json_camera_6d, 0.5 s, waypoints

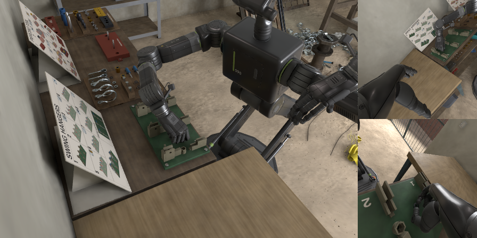R -7 81 1129, -2 70 71, 84 40 -37, 3, tips 18 33 106, 19 58 108, 7 45 66, -10 41 59, -22 41 54. L 370 -19 806, -2 70 71, 98 -14 16, 96, tips 15 12 123, 21 -106 124, 4 -106 125, -13 -107 122, -28 -104 102. Base. Camera 861, 2 -71 -71
{"right": {"position": [-0.007, 0.081, 1.129], "rotation": [0.550, -0.587, 0.595, 0.835, 0.404, -0.373], "gripper": 0.003, "thumb": [0.018, 0.033, 0.106], "index": [0.019, 0.058, 0.108], "middle": [0.007, 0.045, 0.066], "ring": [-0.010, 0.041, 0.059], "little": [-0.022, 0.041, 0.054]}, "left": {"position": [0.370, -0.019, 0.806], "rotation": [-0.215, -0.696, 0.685, 0.976, -0.140, 0.165], "gripper": 0.096, "thumb": [0.015, 0.012, 0.123], "index": [0.021, -0.106, 0.124], "middle": [0.004, -0.106, 0.125], "ring": [-0.013, -0.107, 0.122], "little": [-0.028, -0.104, 0.102]}, "base": [0.000, 0.000, 0.000]}

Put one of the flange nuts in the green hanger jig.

{"right": {"position": [-0.004, 0.066, 1.103], "rotation": [0.692, -0.485, 0.535, 0.721, 0.491, -0.488], "gripper": 0.000, "thumb": [0.018, 0.035, 0.105], "index": [0.018, 0.054, 0.106], "middle": [0.007, 0.045, 0.066], "ring": [-0.010, 0.041, 0.060], "little": [-0.021, 0.041, 0.054]}, "left": {"position": [0.370, -0.019, 0.806], "rotation": [-0.215, -0.695, 0.686, 0.976, -0.140, 0.165], "gripper": 0.096, "thumb": [0.015, 0.012, 0.123], "index": [0.021, -0.106, 0.124], "middle": [0.004, -0.106, 0.125], "ring": [-0.013, -0.107, 0.122], "little": [-0.028, -0.104, 0.102]}, "base": [0.000, 0.000, 0.000]}
